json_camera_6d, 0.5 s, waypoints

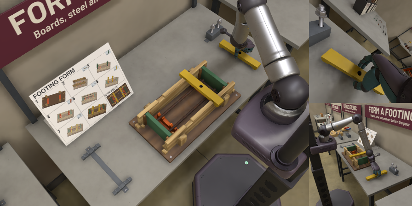R 462 -271 1685, 1 52 85, 69 -62 37, 49, tips 15 15 124, 23 79 125, 7 79 125, -10 40 66, -21 39 60. Base. Camera 2154, -1 -52 -85
{"arm": {"position": [0.462, -0.271, 1.685], "rotation": [-0.719, -0.592, 0.364, 0.695, -0.617, 0.370], "gripper": 0.049, "thumb": [0.015, 0.015, 0.124], "index": [0.023, 0.079, 0.125], "middle": [0.007, 0.079, 0.125], "ring": [-0.010, 0.040, 0.066], "little": [-0.021, 0.039, 0.060]}, "base": [0.000, 0.000, 0.000]}

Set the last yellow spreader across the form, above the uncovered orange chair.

{"arm": {"position": [0.462, -0.269, 1.688], "rotation": [-0.719, -0.588, 0.371, 0.695, -0.619, 0.366], "gripper": 0.039, "thumb": [0.016, 0.026, 0.123], "index": [0.023, 0.073, 0.125], "middle": [0.006, 0.074, 0.124], "ring": [-0.010, 0.040, 0.065], "little": [-0.021, 0.039, 0.059]}, "base": [0.000, 0.000, 0.000]}
